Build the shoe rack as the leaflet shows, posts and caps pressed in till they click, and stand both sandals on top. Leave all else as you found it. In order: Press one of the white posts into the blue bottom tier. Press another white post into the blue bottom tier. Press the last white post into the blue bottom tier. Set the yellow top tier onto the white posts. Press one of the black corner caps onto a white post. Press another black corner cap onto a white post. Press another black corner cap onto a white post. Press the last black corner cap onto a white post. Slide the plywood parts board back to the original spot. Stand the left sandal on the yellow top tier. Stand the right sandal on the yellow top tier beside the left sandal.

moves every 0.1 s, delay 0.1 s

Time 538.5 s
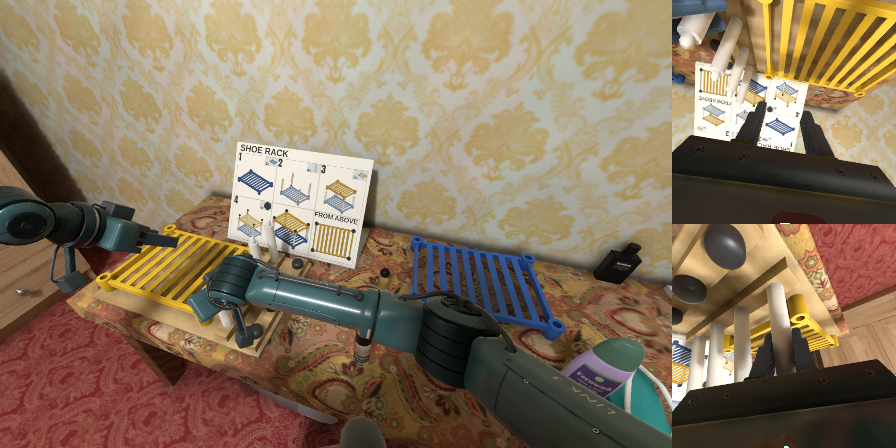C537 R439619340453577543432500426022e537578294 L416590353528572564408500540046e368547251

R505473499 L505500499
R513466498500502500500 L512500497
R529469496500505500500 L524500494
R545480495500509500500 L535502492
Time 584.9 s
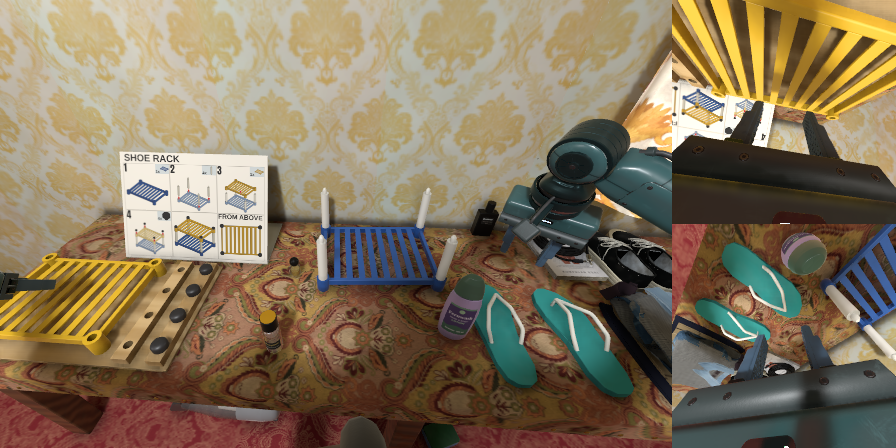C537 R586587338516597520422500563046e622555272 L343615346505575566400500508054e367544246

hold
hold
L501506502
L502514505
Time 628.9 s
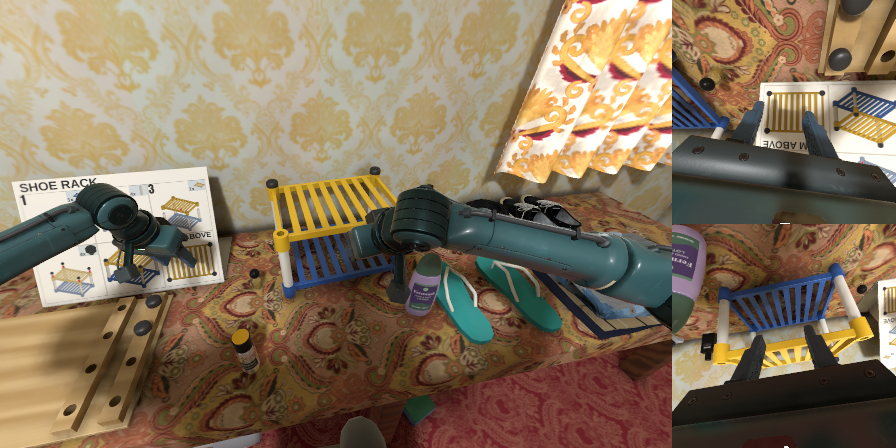C537 R510594347478577560406500465052e594559295 L413612359504593536401500511052e378562272

R446518488500490500500 L501500500499500500500
R447518488500489500500
R447517488500489501500e462507510
R446517488500490501500
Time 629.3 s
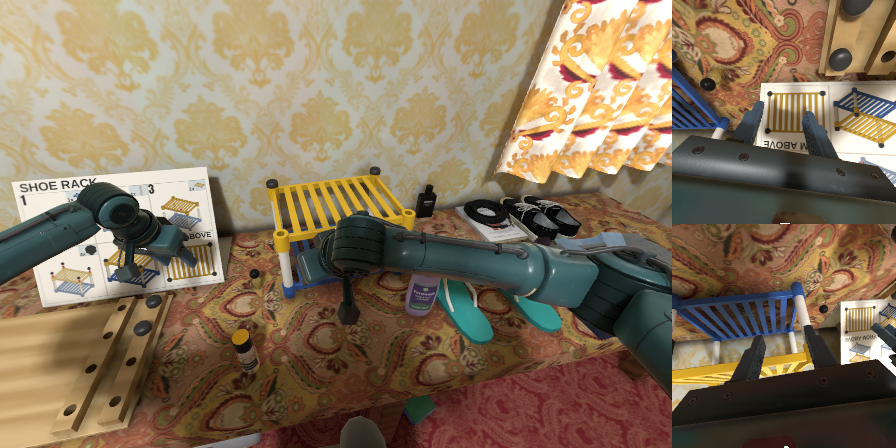C537 R487601342469577556413500451052e578564300 L414612359504594535401500511052e378562272

R447516488500490500500
R451516489500491500500
R457514490500492500500
R468511493500494501500
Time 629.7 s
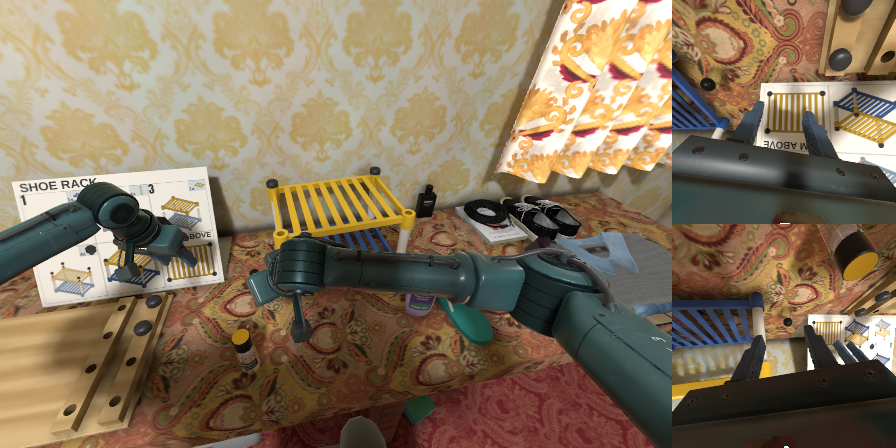C537 R467608337462577551420500440052e562568302 L414612359504594535401500511052e378562272

R480506495500496501500
R491503498
R497501499500499500500
hold
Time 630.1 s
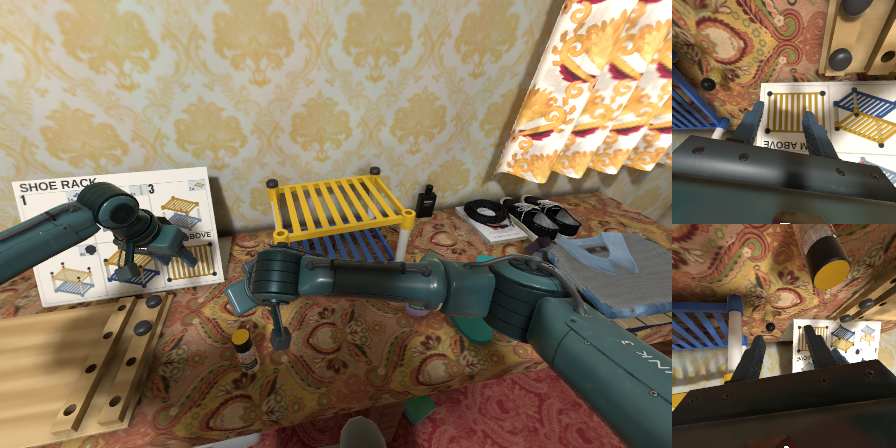C537 R461610336460577550422500437052e557569301 L414612359504594535401500511052e378562272

hold
B500502503
B498507510
B496515520
L499500500 B495523531
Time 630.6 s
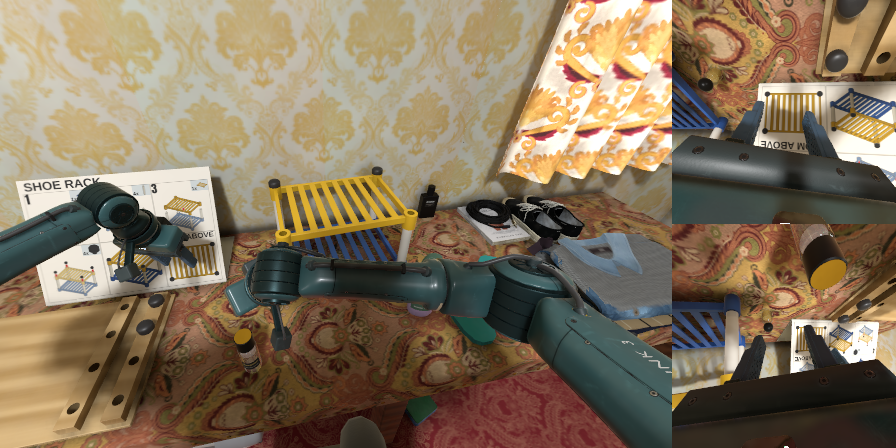C537 R461610336460577550422500437052e556569302 L413612358504594535401500511052e376562271

R500500500 B494528539
B492532544
B491533545
B492532544
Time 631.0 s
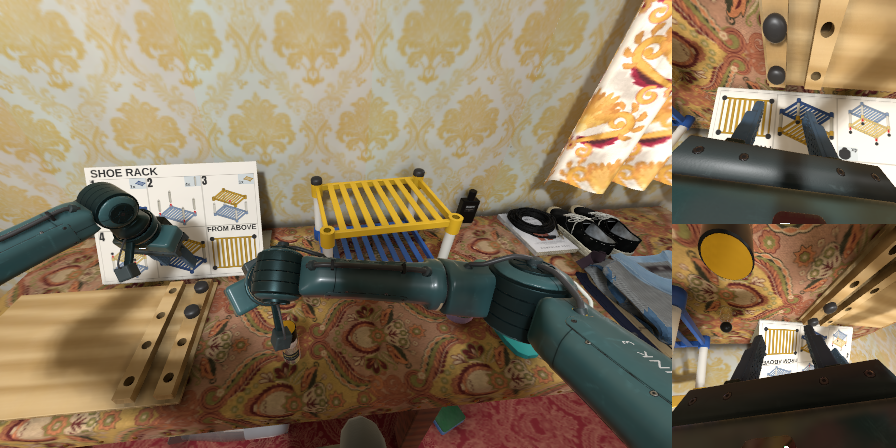C537 R461610336460577550422500437052e554569302 L413611359504594535401500511052e375562270

B493529540
B494524534
B495518525
B498510515
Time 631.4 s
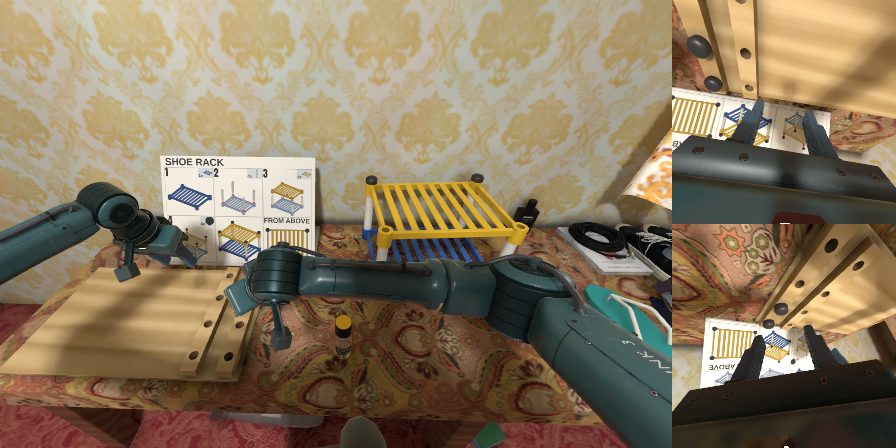C537 R462610336460577550422500437052e557569302 L414612359504594535401501511052e377562271

hold
hold
hold
hold
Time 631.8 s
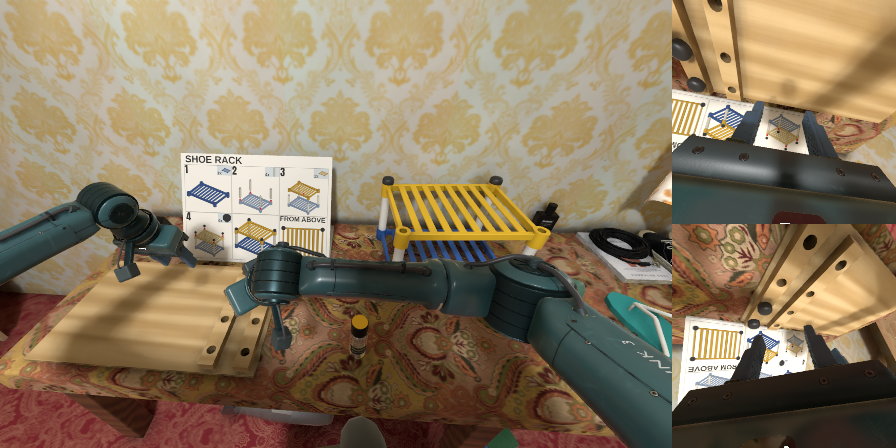C537 R461610336460577550422500437052e558569301 L413612359504594535401500511052e378562272

hold
R501504505 L503500504
R501509511 L507500509
R503517520 L513501517
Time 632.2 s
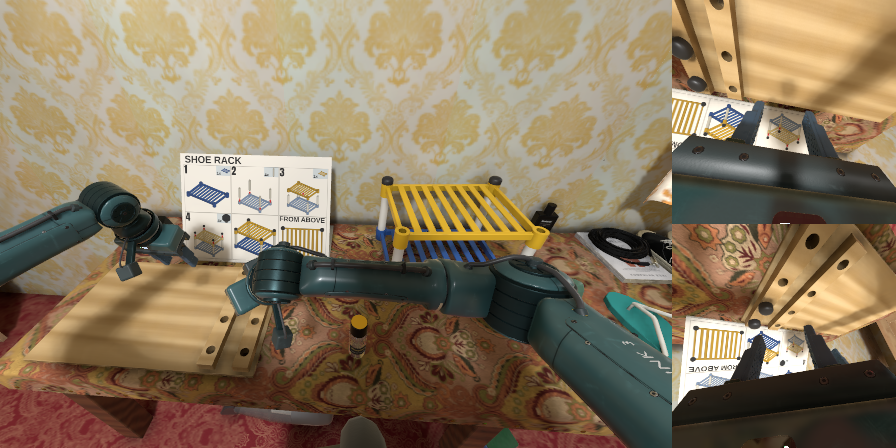C537 R462611338460577550422500437052e558569301 L415612360504594535401500511052e379563274

R503522526 L518500524501500500500
R503520523 L523500532
R501513515 L526500535501500500500
R500506507 L526500534
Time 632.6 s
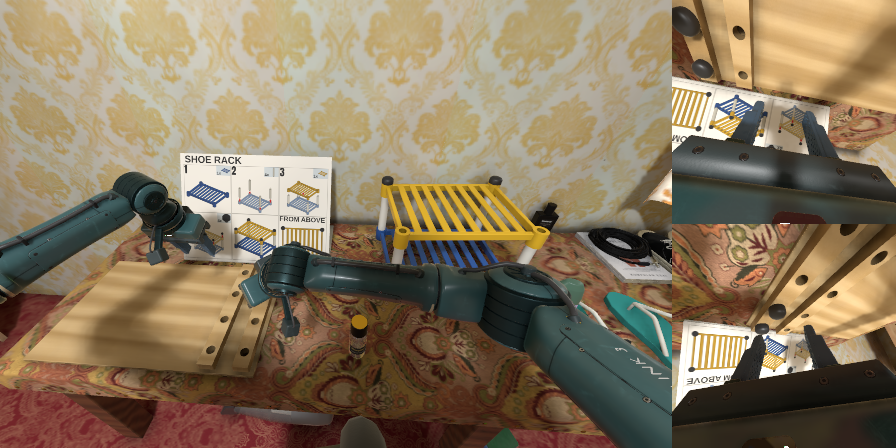C537 R463619347460577550422500437052e557572300 L424612373505593536401501511052e389567285

R500501503501501500500 L521500529501500500500
L515500521
L509500513
L504500506
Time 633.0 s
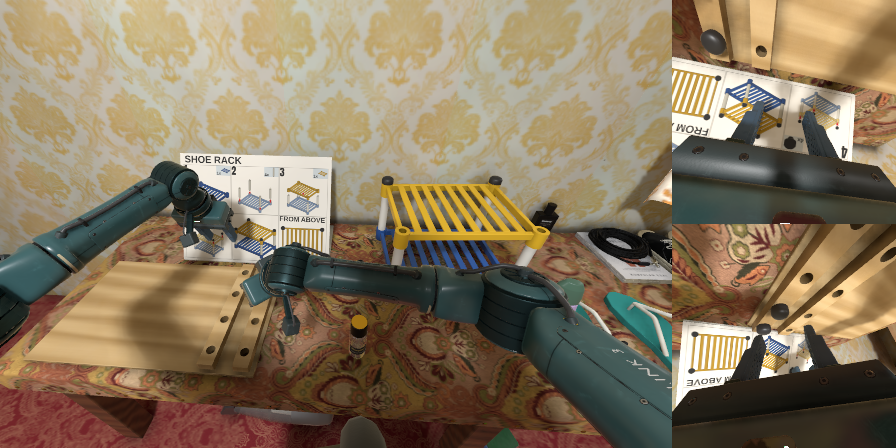C537 R463619348460577551422500438052e556572300 L430612382505593536401501511052e398568294

L501500501501501500500
hold
L500500500
R500501500
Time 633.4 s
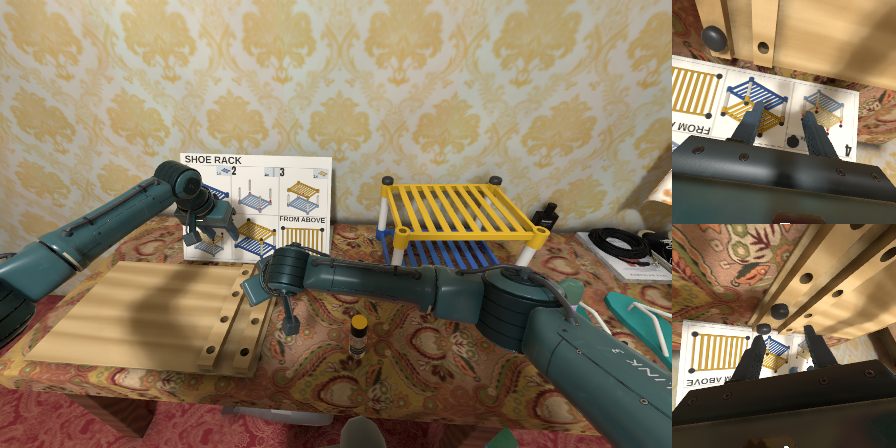C537 R463619348460577551422500438052e556572300 L431612382505593537401500512052e398568294

R499505503
R498510506
R496517510
R494522513500500501500
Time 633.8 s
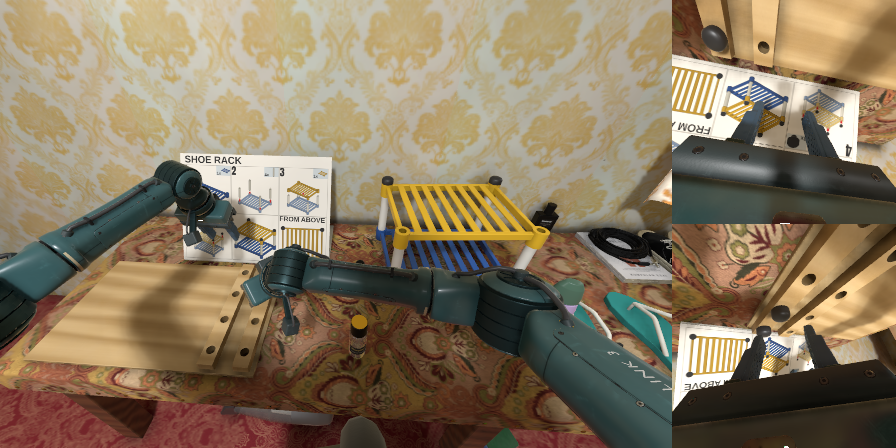C537 R462623350460577551422500438052e554574299 L431612382505593537401500512052e398568294

R492523513
R493521511e485504497
R494517508
R496512506
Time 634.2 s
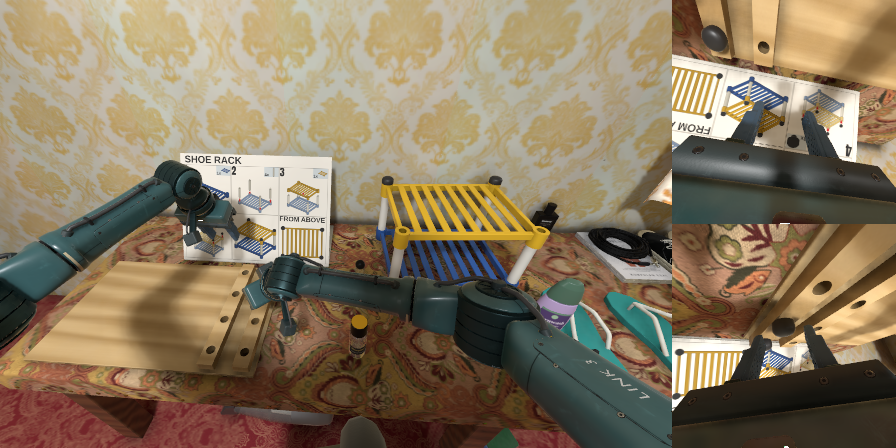C537 R459632355460576550422500438052e548576298 L431612382505593537401500512052e398568294

R497507503
hold
hold
R500500499500500500460
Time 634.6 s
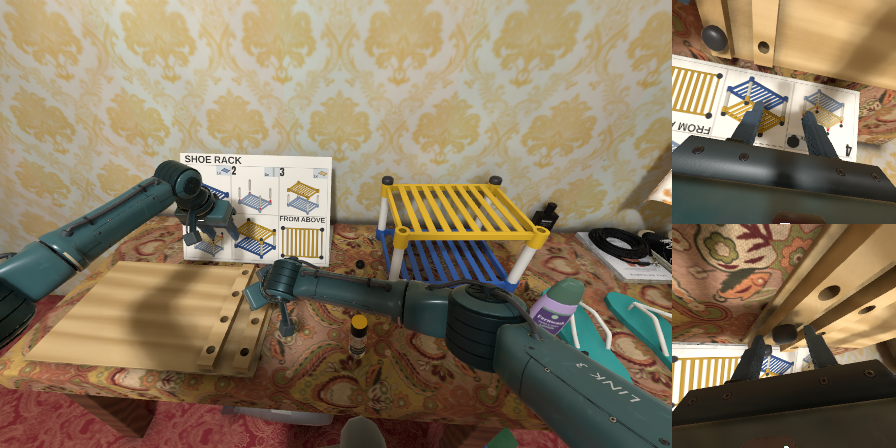C537 R458634356460576550422500438052e547577297 L431612382505593537401500512052e398568294

R500500500500500500460
R500500500500500500460
R500500500500500500460
R500500500500500500467
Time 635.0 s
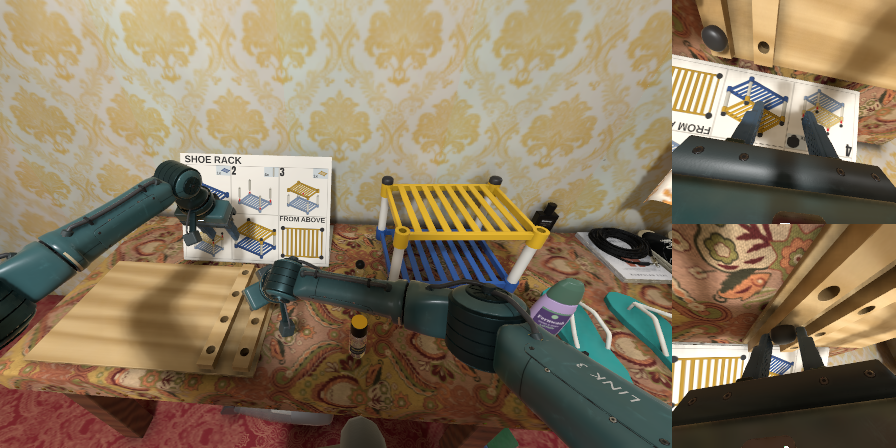C537 R458634356460576550422500438031e547577297 L431612382505593537401500512052e398568294

hold
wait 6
R501493501
R502485501 L501500499
R506471500 L505500497
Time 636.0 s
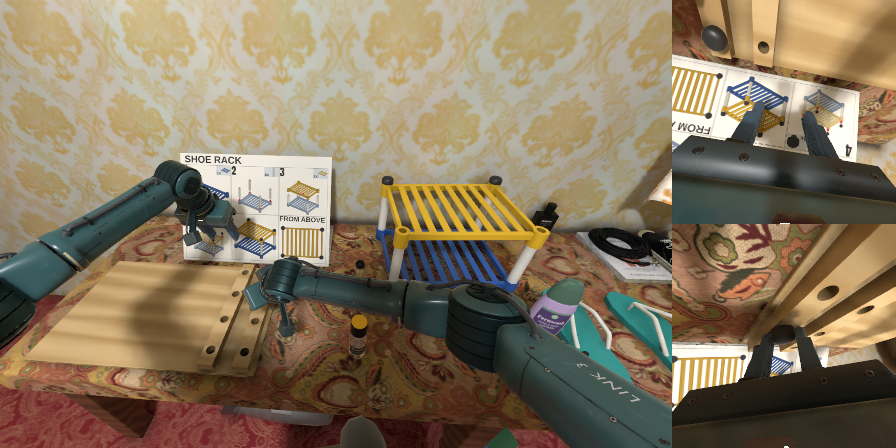C537 R458632356459576550422500438030e548575298 L431612382505593537401500512052e398568294

R512462499500502500500 L510502495
R527462498499506500500 L521504490
R542468498499509500500e539485507 L531506485
R551471498500510500500 L540507480500499501500
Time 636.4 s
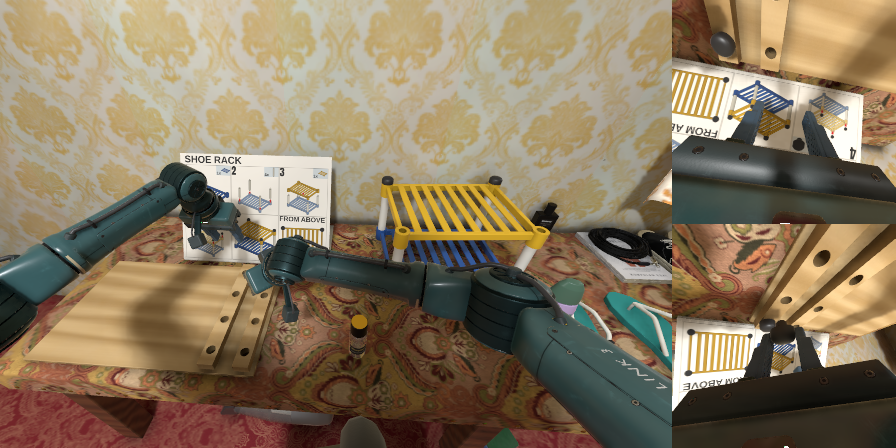C537 R467618355462577552418499442030e559570301 L437613379505593537401500512052e399570293

R552472497500511499500 L543507478
R552473497499511499500 L541507479e509506504
R552473497499511500500 L536506482
R553474497500511500500e541486493 L526504488
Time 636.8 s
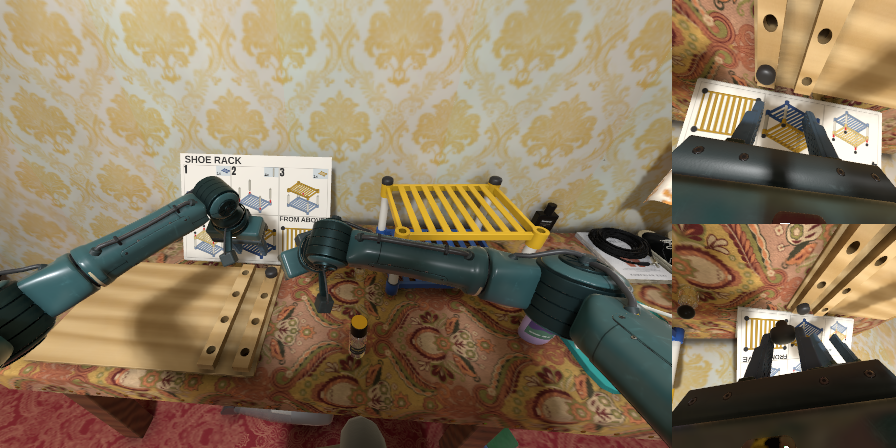C537 R488606354471577557411500455030e577565300 L454616371504593537401499511052e402573295

R553474497500511500500 L516503492
R552473497500511499500 L507501496
R552473497499511499500
R552473496499511500500
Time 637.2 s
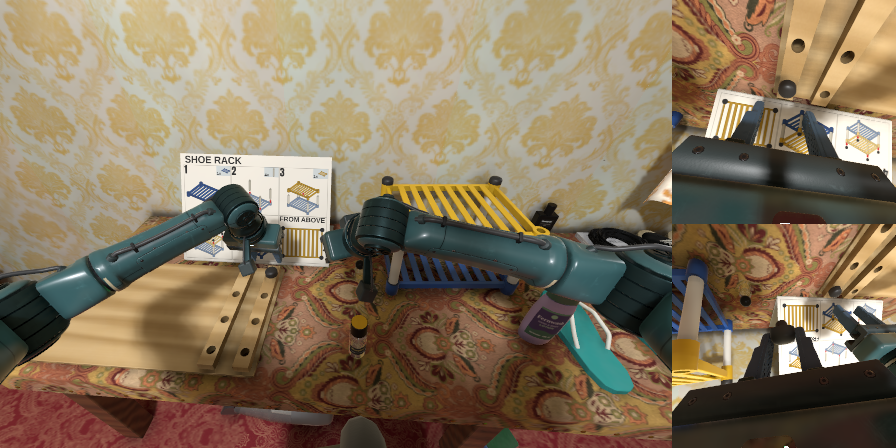C537 R510595352480576561405500470030e593560296 L460617367504593537401500511052e404574295

R553473497500511500500e535484483
R554475498500511500500e534482481
R555478500499511500500
R556482502499511500500
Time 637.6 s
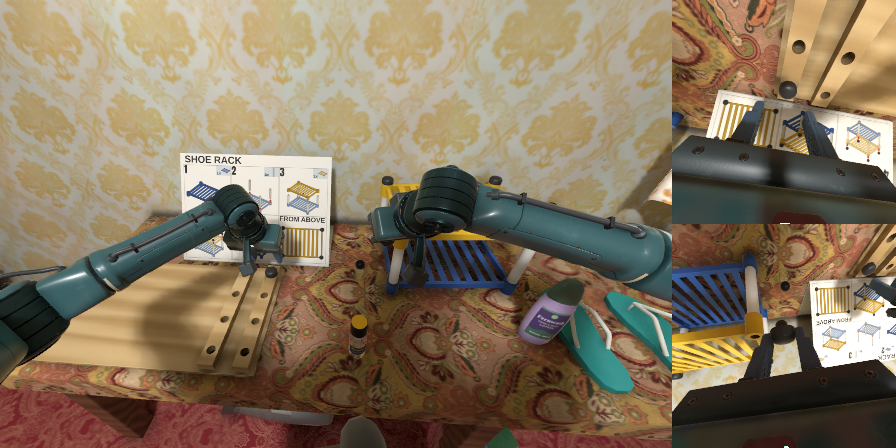C537 R532584351490577564401499485030e607553288 L460617367504593537401500511052e404574295

R558486504500511499500
R558490507500511499500
R559494510500512500500
R558497512500512500500e519496477
